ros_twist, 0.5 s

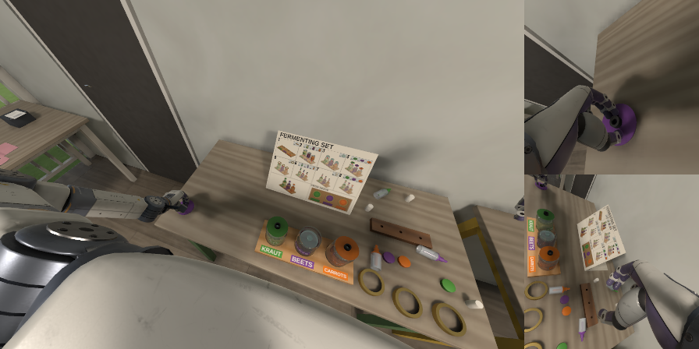R 440 -461 427, 0 0 -100, 64 77 0, 44, tips 15 17 124, 24 76 125, 6 77 125, -10 40 66, -21 39 60. L 355 505 24, 3 1 -100, -95 -30 -3, 26, tips 15 -26 124, 24 -66 126, 7 -67 125, -10 -40 66, -21 -39 59. Base. Head 20 52. Camera 119 25 768, 57 21 -79, 35 -94 0

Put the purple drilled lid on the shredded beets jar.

right_twist: {linear: {x: 0.000, y: 0.000, z: 0.000}, angular: {x: 0.00, y: 0.00, z: 0.00}}
right_gripper: {position: 0.045}
right_thumb: {thumb_x: 0.000, thumb_y: 0.000, thumb_z: 0.000}
right_index: {index_x: 0.000, index_y: 0.000, index_z: 0.000}
right_middle: {middle_x: 0.000, middle_y: 0.000, middle_z: 0.000}
right_ring: {ring_x: 0.000, ring_y: 0.000, ring_z: 0.000}
right_little: {little_x: 0.000, little_y: 0.000, little_z: 0.000}
left_twist: {linear: {x: 0.000, y: 0.000, z: 0.000}, angular: {x: 0.00, y: 0.00, z: 0.00}}
left_gripper: {position: 0.016}
left_thumb: {thumb_x: -0.001, thumb_y: -0.012, thumb_z: 0.001}
left_index: {index_x: 0.000, index_y: 0.003, index_z: -0.001}
left_middle: {middle_x: 0.000, middle_y: 0.003, middle_z: 0.001}
left_ring: {ring_x: 0.000, ring_y: 0.000, ring_z: 0.000}
left_little: {little_x: 0.000, little_y: 0.000, little_z: 0.000}
cmd_vel: {linear: {x: 0.000, y: 0.000}, angular: {z: 0.000}}
head: {pan: 0.00, tilt: 0.00}
